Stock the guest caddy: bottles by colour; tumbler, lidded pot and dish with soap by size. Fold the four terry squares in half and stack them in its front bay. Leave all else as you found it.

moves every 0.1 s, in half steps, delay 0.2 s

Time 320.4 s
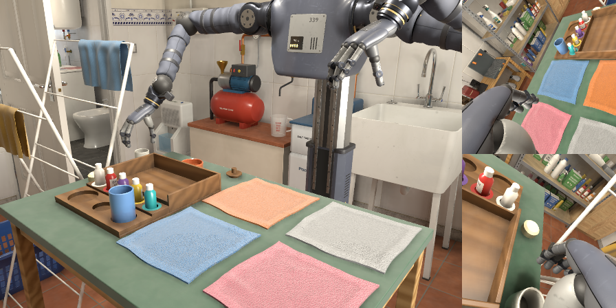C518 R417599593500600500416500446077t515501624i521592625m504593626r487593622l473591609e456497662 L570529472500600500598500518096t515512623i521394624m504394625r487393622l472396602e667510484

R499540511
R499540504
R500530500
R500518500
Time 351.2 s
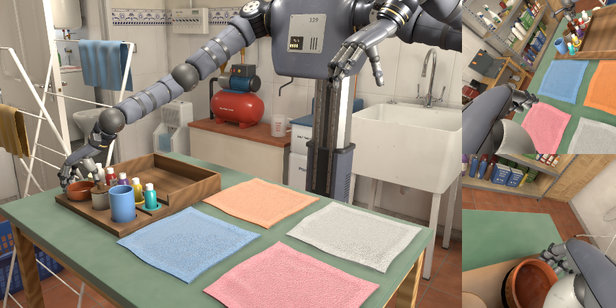C518 R389611518500600500400500497077t514503625i521594626m504594625r487590622l472591609e461540581 L569529472500600500598500518096t515512623i521394624m504394625r487393622l472396602e667510484

R500512500
R500512500
R500510500
R500504500
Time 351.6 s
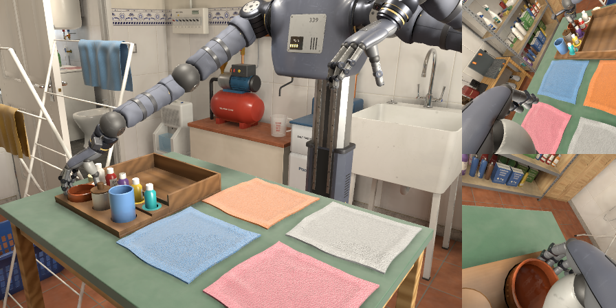C518 R389614518500600500400500497077t515502625i521594626m504594625r487590622l472591609e462540579 L569529472500600500598500518096t515512623i521394624m504394625r487393622l472396602e667510484

hold
hold
R500500500t501509500i499494500m500496500
Rt500501500i500499500m500499500
Rt500499500i500502500m500502500r500502500l500501499
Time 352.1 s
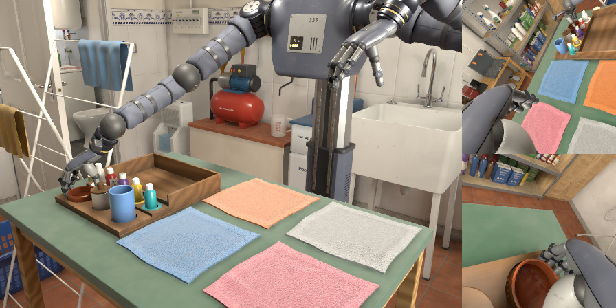C518 R389615518500600500400500497077t515502625i521594626m504594625r487590622l472591609e463540578 L569529472500600500598500518096t515512623i521394624m504394625r487393622l472396602e667510484

Rt500498500i500503500m500503500r500504500l500503499
Rt500497501i500503501m500504500r500505500l500504498
Rt500494500i500503500m500505500r500510500l500507497
Rt500494500i500503500r500509500l500508497
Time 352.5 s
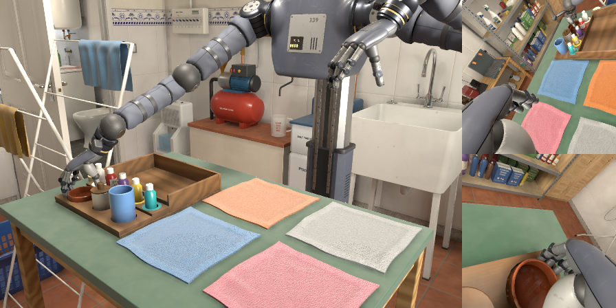C518 R389615518500600500400500497082t515500625i521597626m504596625r487592622l472591609e463540578 L570529472500600500598500518096t515512623i521394624m504394625r487393622l472396602e667510484

Rl500507497
Ri500502500l499506497
Rt500499500
hold
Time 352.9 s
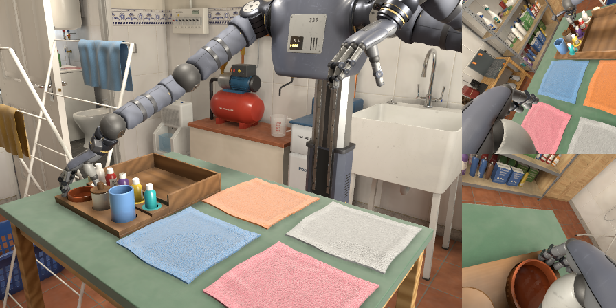C518 R389615518500600500400500497092t515493625i521600626m504601626r487601622l472598606e463540578 L570529472500600500598500518096t515512623i521394624m504394625r487393622l472396602e667510484

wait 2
R500490500
R500480500
R501464502
R502454501
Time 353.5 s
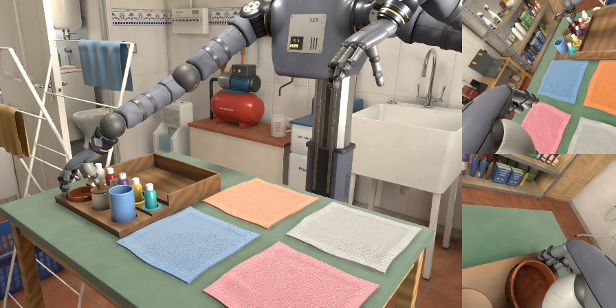C518 R389614518500600500400500497094t515492624i521601626m504601625r487602622l472598605e462540579 L570529472500600500598500518096t515512623i521394624m504394625r487393622l472396602e667510484

R501468502
hold
hold
hold
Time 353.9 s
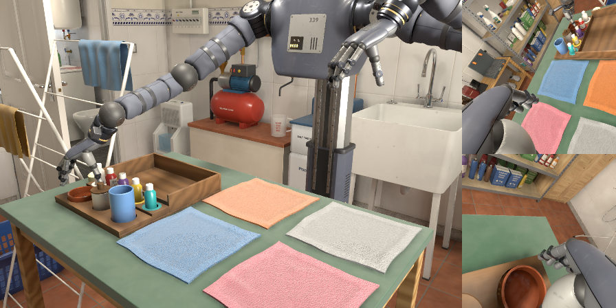C518 R389607518500600500400500497094t515492624i521601626m504601625r487602622l472598605e460540584 L570529472500600500598500518096t515512623i521394624m504394625r487393622l472396602e667510484

hold
R500474500t500504500i500499500m500496500r500496500l500495502
R500450500t500512500i500491500m500489500r500488500
R499442504i500491500l500495502e480488526
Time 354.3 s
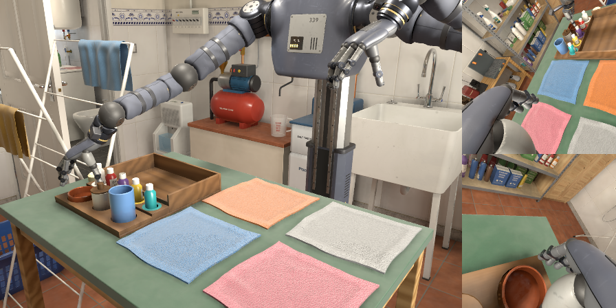C518 R389607518500600500400500497094t515492624i521601626m504601625r487602622l472598605e460540584 L569529472500600500598500518096t515512623i521394624m504394625r487393622l472396602e667510484

R501448510500496500500t500503500i500492499m500495500r500495500e479488530
R498462525500488500500t500502500i500499499m500497500r500498500
R495480543499482498500t500500499i500502500m501500500
R493492560499476498500t500507500i500501500m500499500
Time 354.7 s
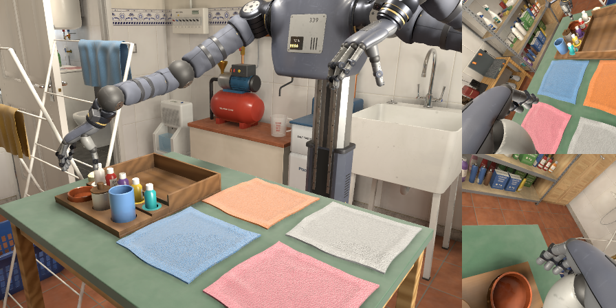C518 R389595519500600500400500496073t515503625i521591626m504591625r487591622l473590609e456538589 L570529472500600500598500518096t515512623i521394624m504394625r487393622l472396602e667510484

R493498570500470500500t500501500i500498500
R495502576500468500500t500505501i500496500m500498500
R492502574500468500500t500498500i500498500m500499500
R492502572500468500500
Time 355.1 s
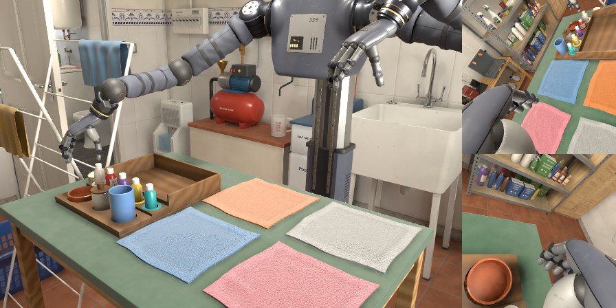C518 R388593533500600500403500475070t515506625i521591625m504590626r487590622l473590609e453539607 L569529472500600500598500518096t515512623i521394624m504394625r487393622l472396602e667510484

R494502572499470498500
R493508568499472498500
R493516562500474500500
R496530547500480500500
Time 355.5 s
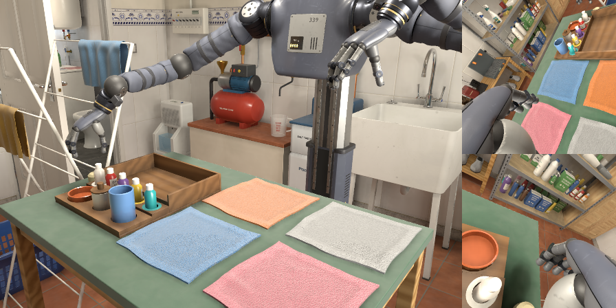C518 R386593549500600500412500453070t515505624i521589626m504589626r487590622l473590609e452535626 L570529472500600500598500518096t515512623i521394624m504394625r487393622l472396602e667510484

R496544532499486498500
R497552519500490500500
R499552511500494500500
R499550504
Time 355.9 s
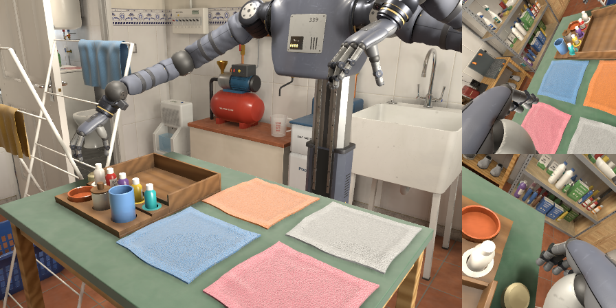C518 R385601559500600500420500441070t515504624i521589626m504589626r487590622l473590609e453533634 L570529472500600500598500518096t515512623i521394624m504394625r487393622l472396602e667510484

R501546502
R501540502
R500538500
R500528500
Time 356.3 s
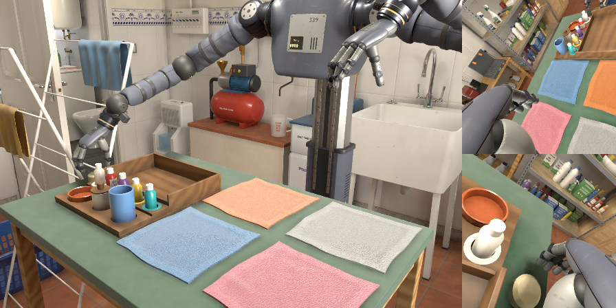C518 R385612560500600500421500439070t515504624i521589626m504589626r487590622l473590609e454537631 L569529472500600500598500518096t515512623i521394624m504394625r487393622l472396602e667510484

R500518500
R500508500
hold
hold
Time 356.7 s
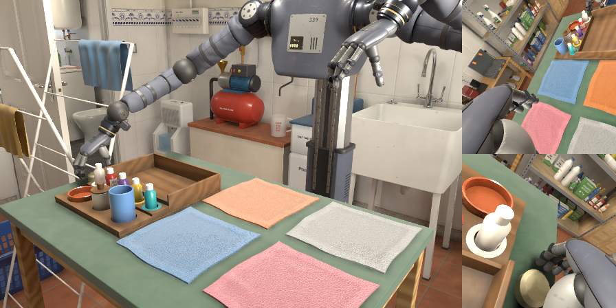C518 R385617560500600500421500439070t515504624i521589626m504589626r487590622l473590609e456540629 L569529472500600500598500518096t515512623i521394624m504394625r487393622l472396602e667510484

Rt500508500i500492500m500492500r500492500l500493500
Rt500512500i500489500m500488500r500488500l500489500
Ri500489500m500488500r500488500
Rt500501500i500499500m500499500r500494500l499497500
Rt500506499i500497499m500499499r500495500l499497500
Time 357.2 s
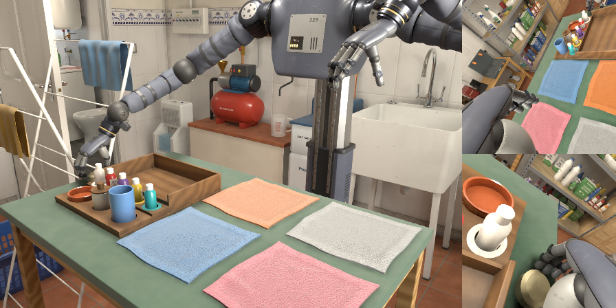C518 R385617560500600500421500439053t515513625i521581626m504580626r487581622l473581609e456540628 L570529472500600500598500518096t515512623i521394624m504394625r487393622l472396602e667510484

Rt501511498i500495499m500498499
Rt501515498i500492499m500495499r500499500l500499500
Rt501512498r500498500l500499500
Rt500513498i500491499m500494499r500497500l500497500
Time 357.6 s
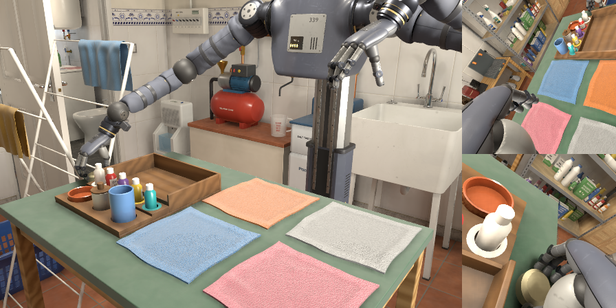C518 R385617560500600500421500439047t515517624i521579625m504579625r487575622l472577609e456540628 L570529472500600500598500518096t515512623i521394624m504394625r487393622l472396602e667510484

hold
hold
R500492500i499491499
R500480500e493486512
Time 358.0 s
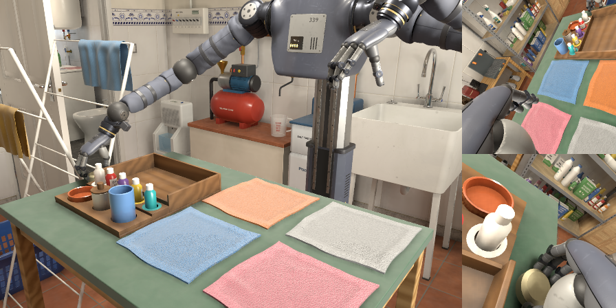C518 R385617560500600500421500439046t515517624i521578625m504578625r487573622l472575609e456540628 L570529472500600500598500518096t515512623i521394624m504394625r487393622l472396602e667510484

R500464500
R500448500
R500440500
R500438500
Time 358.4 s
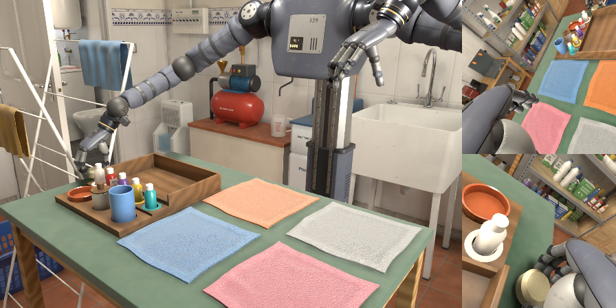C518 R385612560500600500421500439046t515517624i521578625m504578625r487572622l472574609e454538631 L569529472500600500598500518096t515512623i521394624m504394625r487393622l472396602e667510484

R501438498
R500442494500502500500
R501452479500510500500
R504466462500516500500
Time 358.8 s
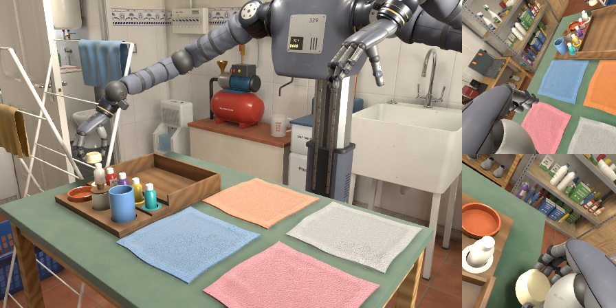C518 R385600560500600500421500439046t515517624i521578625m504578625r487572622l472574609e453532635 L570529472500600500598500518096t515512623i521394624m504394625r487393622l472396602e667510484

R506480443500524500500
R507490430500530500500
R507494424500534500500
R507494424500534500500
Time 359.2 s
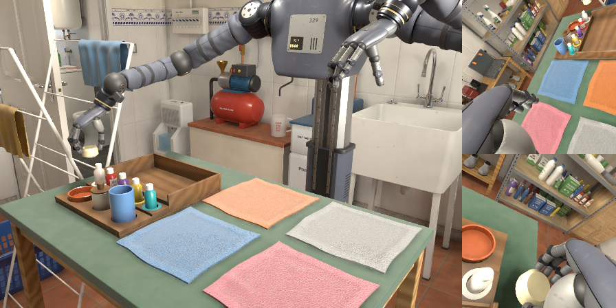C518 R386592550500600500412500452046t515517624i521578625m504578625r487572622l472574609e451533630 L570529472500600500598500518096t515512623i521394624m504394625r487393622l472396602e667510484

R507494424500532500500
R508496426500532500500
R507500430500530500500
R506508436501524502500
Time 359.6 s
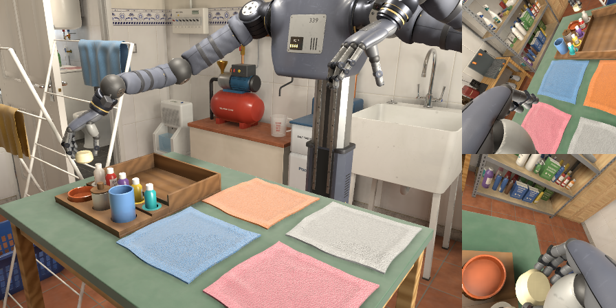C518 R387591535500600500404500473046t515517624i521578625m504578625r487572622l472574609e452538612 L569529472500600500598500518096t515512623i521394624m504394625r487393622l472396602e667510484

R506522451501514502500
R504532466500508500500
R501540481
R500542492
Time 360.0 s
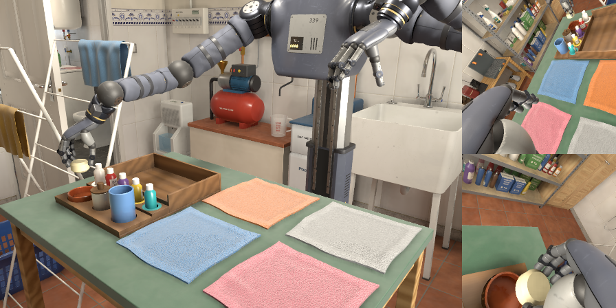C518 R389594520500600500400500491046t515517624i521578625m504578625r487572622l472574609e455539593 L570529472500600500598500518096t515512623i521394624m504394625r487393622l472396602e667510484

R499542498
R502538499
R500528500
R500518500
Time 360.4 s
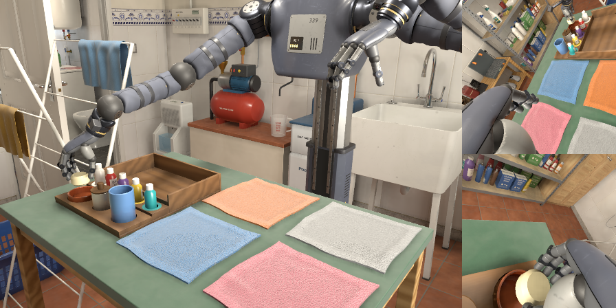C518 R389603518500600500400500492046t515517624i521578625m504578625r487572622l472574609e458540587 L569529472500600500598500518096t515512623i521394624m504394625r487393622l472396602e667510484

hold
hold
hold
hold
